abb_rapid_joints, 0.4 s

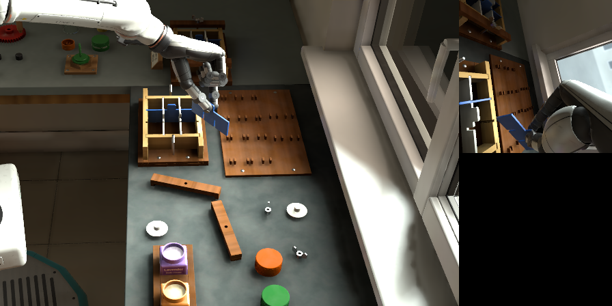R joints -13 -1 110 -46 34 -2, 659 53 133, 23 -46 -86, 92 39 4, 0, tips 21 56 176, 24 75 178, 9 62 90, -14 59 81, -31 59 73. Torso joints 278. Base. Camera 273 -1226 1131, 25 72 -65, 96 -28 5
MoveAbsJ [-13.3,-0.7,110.3,-45.6,33.9,-2.5], vmax, fine, tool0;
g_MoveTo 0.0;
Set_thumb [21.5,55.6,175.7];
Set_index [24.0,75.0,178.1];
Set_middle [9.3,62.5,90.2];
Set_ring [-14.2,58.7,80.7];
Set_little [-30.9,59.2,72.8];
Set_torso [278.2];
Set_base [0.0,0.0,0.0];

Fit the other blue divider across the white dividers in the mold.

MoveAbsJ [-8.7,-6.8,116.8,-10.2,23.9,-42.9], vmax, fine, tool0;
Set_thumb [23.1,69.3,170.9];
Set_index [26.1,59.2,172.1];
Set_middle [9.3,63.6,88.7];
Set_ring [-15.0,61.7,79.0];
Set_little [-30.3,58.9,72.7];
Set_base [0.2,0.0,0.0];
